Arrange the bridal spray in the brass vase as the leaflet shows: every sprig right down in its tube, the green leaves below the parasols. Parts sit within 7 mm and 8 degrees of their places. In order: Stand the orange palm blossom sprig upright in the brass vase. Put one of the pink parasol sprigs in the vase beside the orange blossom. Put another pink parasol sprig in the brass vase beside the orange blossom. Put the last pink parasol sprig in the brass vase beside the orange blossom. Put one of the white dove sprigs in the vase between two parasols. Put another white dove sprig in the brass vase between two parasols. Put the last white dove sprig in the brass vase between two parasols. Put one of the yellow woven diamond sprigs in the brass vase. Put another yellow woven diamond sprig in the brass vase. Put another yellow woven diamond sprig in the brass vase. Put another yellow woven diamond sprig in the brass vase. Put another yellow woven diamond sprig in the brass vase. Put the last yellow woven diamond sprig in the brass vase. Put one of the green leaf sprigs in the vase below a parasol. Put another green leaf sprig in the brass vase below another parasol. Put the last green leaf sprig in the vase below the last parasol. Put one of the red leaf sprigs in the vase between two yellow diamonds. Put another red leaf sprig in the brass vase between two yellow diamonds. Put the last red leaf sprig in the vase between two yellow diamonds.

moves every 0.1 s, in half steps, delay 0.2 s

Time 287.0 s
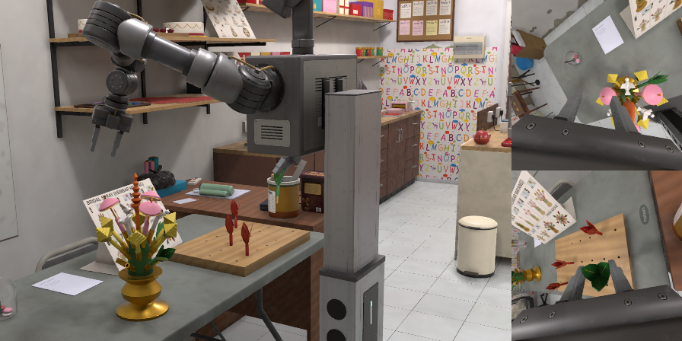C511 R521624882439578484540548578042e592531846 L386568696467594502590531531051e409480639

R511484504477516487500
R510488503481512489500
R507490502485508491500
hold
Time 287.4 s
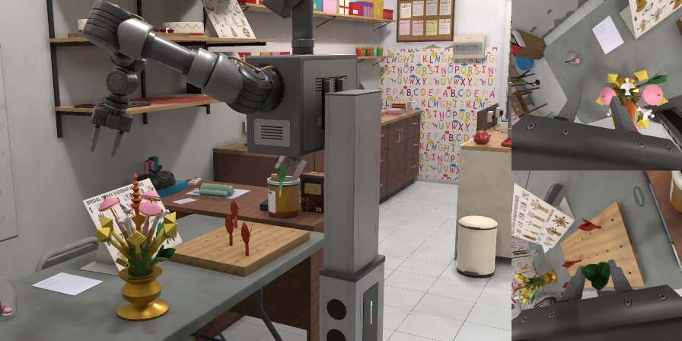C511 R524620883443579477553557562042e590530847 L386568696467594502590531531051e409480639

R500500500498502497500
hold
hold
hold
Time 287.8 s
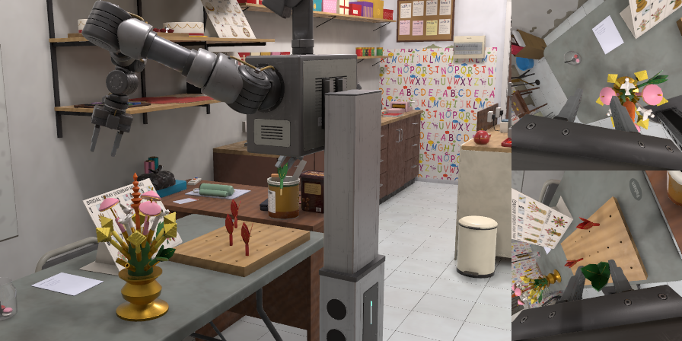C511 R524619883445579474557559558042e587530848 L386568696467594502590531531051e409480639

B500500501
B500500505
B500500512
B500500520
B500500526
R498498497 L499500496 B500500532
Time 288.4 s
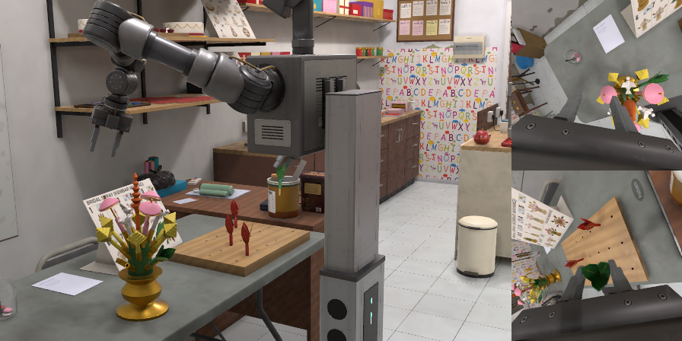C511 R521620883445579473556559559042e585530848 L386568694467594502589531532051e410480637

L499500496 B500500537
R499498498 B500500543
B500500549
R499500498 L500500497 B500500554
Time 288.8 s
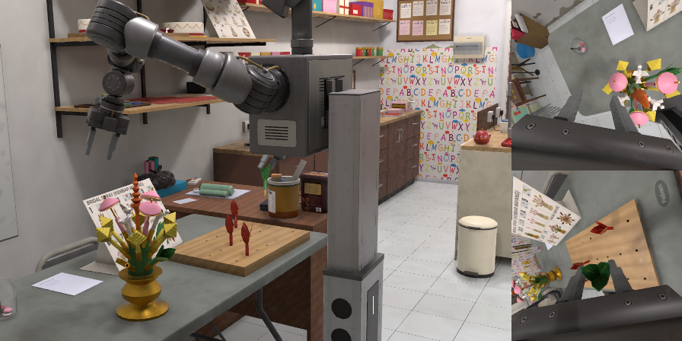C511 R503619880448579468550559564042e570530852 L386568678467594499586531541051e416480624

B500500558
R499498498 B500500562
R499498498 B500500568
B500500571
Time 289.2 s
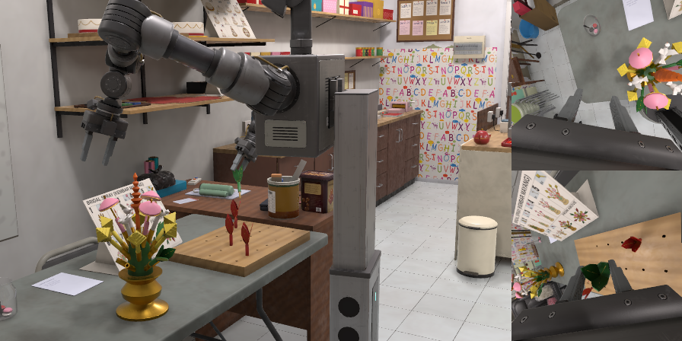C511 R473620870454579460539559571042e543530853 L391568652467594493578531554051e429480603

B500500574
B500500577
L502500499 B500500579
B500500582
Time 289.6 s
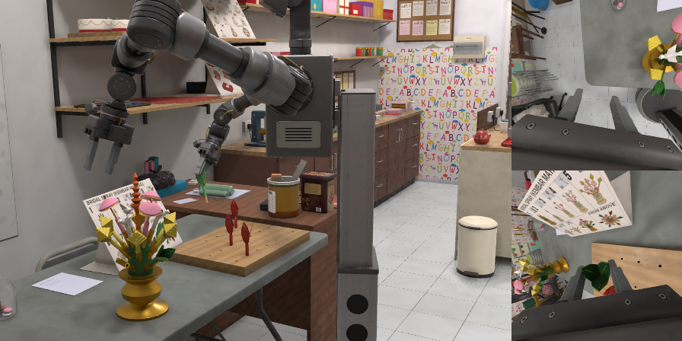C511 R436619850464579451523559578042e508530849 L403568620470594486565531570051e451480580

B500500583
B500500583
L502500499 B500500584
B500500584
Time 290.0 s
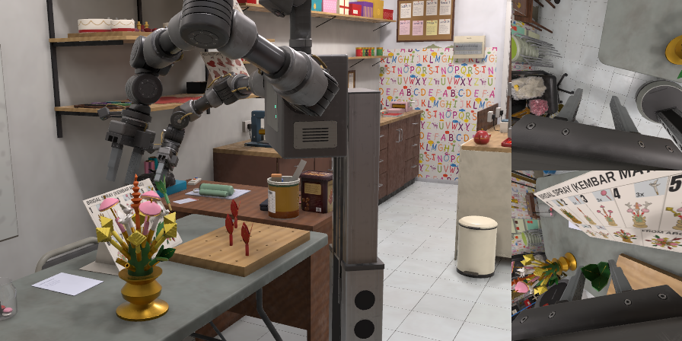C511 R400619818477579444503559581042e471530835 L425568587474594479546531583051e481480560

B500500582
B500500582
B500500581
B500500579
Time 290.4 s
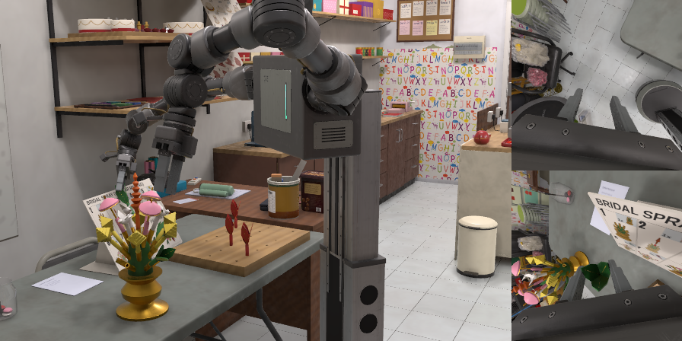C511 R373619777492579440482559579042e437530812 L456569560480594473523531592051e517480548

B500500576
B500500571
B500500569
B500500565
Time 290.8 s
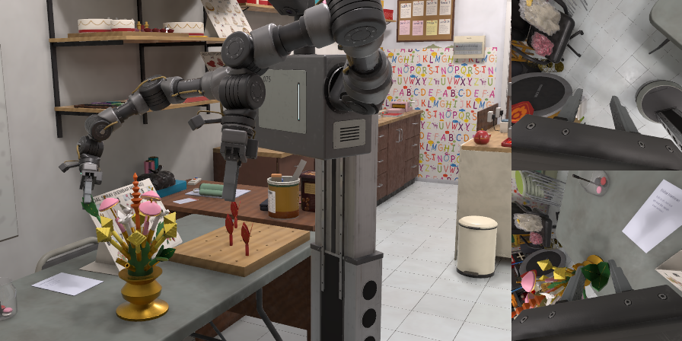C511 R357619734507579439464559573042e411530782 L490569542487594470500531595051e552480546

B500500560
B500500556
B500500549
L498498501 B500500544
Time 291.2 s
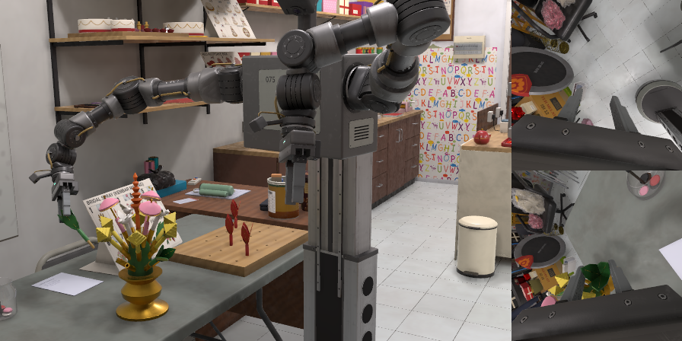C511 R353619695519579442450559564042e396530753 L521568534493594467481531593051e581480550

R500500503 B500500539
B500500534
R500500503 L498500501 B500500527
B500500520
